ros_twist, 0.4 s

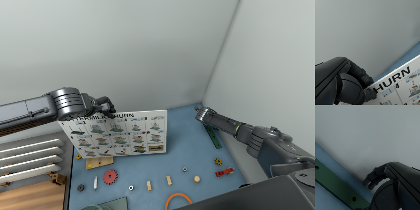R 470 -429 50, 0 0 -100, 3 -100 0, 44, tips 13 11 104, 20 68 106, 5 68 106, -8 34 55, -18 33 50. L 480 69 342, -13 -24 -96, -98 18 9, 0, tips 13 -33 105, 20 -45 105, 5 -44 104, -8 -36 47, -18 -35 42. Base. Camera 128 -19 812, 60 -15 -79, -25 -97 0

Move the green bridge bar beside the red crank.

right_twist: {linear: {x: 0.003, y: -0.001, z: -0.046}, angular: {x: 0.00, y: 0.00, z: 0.00}}
right_gripper: {position: 0.044}
right_thumb: {thumb_x: 0.000, thumb_y: 0.000, thumb_z: 0.000}
right_index: {index_x: 0.000, index_y: 0.000, index_z: 0.000}
right_middle: {middle_x: 0.000, middle_y: 0.000, middle_z: 0.000}
right_ring: {ring_x: 0.000, ring_y: 0.000, ring_z: 0.000}
right_little: {little_x: 0.000, little_y: 0.000, little_z: 0.000}
left_twist: {linear: {x: 0.000, y: 0.000, z: 0.000}, angular: {x: 0.00, y: 0.00, z: 0.00}}
left_gripper: {position: 0.000}
left_thumb: {thumb_x: 0.000, thumb_y: 0.000, thumb_z: 0.000}
left_index: {index_x: 0.000, index_y: 0.000, index_z: 0.000}
left_middle: {middle_x: 0.000, middle_y: 0.000, middle_z: 0.000}
left_ring: {ring_x: 0.000, ring_y: 0.000, ring_z: 0.000}
left_little: {little_x: 0.000, little_y: 0.000, little_z: 0.000}
cmd_vel: {linear: {x: 0.000, y: 0.000}, angular: {z: 0.000}}
